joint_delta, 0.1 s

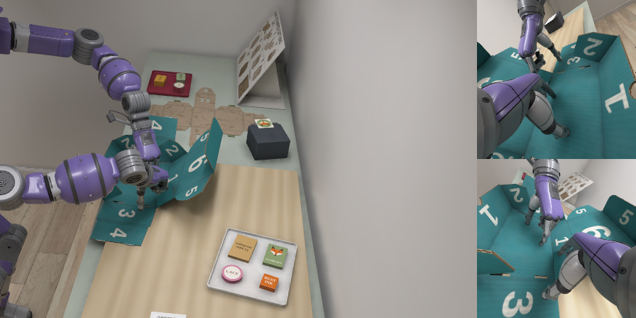R joints 82 28 -50 66 82 -66 -40, 616 -106 53, 0 8 -100, 47 88 7, 55, tips 15 -1 125, 16 95 125, 6 44 75, -10 40 66. L joints 103 29 -95 80 87 -41 -10, 575 16 35, 0 0 -100, -52 86 0, 47, tips 15 -5 125, 15 -91 126, 6 -44 73, -10 -40 64. Torso joints 444. Base. Camera 794 -1258 1038, 4 81 -58, 99 3 10

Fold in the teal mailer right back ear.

R470570509629475504603501t500500500i500501500m500500500r500500500 L488499495491499506491506t500505500i500498500m500500500r500500500
